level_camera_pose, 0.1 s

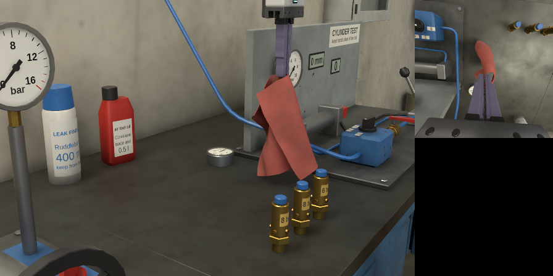R 145 127 900, 0 100 0, -61 0 -80, 2. Camera 361, 0 28 96, 100 0 0
R536532475500600500439500420002

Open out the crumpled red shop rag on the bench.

R536532475500600500439500421000
